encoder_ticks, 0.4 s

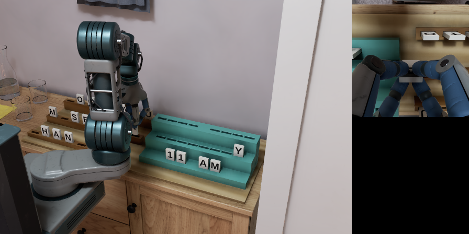R joints 56 -72 -6 131 0 54 -29, 411 -59 163, 2 1 -100, 70 71 2, 15, tips 0 -17 157, 17 0 157, 0 17 157, -17 0 157. Torso joints 583. Base. Camera -654 -722 917, 78 36 -51, 42 -91 -1
2680,1225,1976,3542,2047,2658,1722,15,0,-17,157,17,0,157,0,17,157,-17,0,157,583,0,0,2048

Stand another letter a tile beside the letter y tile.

2775,1347,2023,3465,2042,2685,1509,0,0,-9,153,7,0,151,0,7,151,-5,0,151,583,0,0,2048
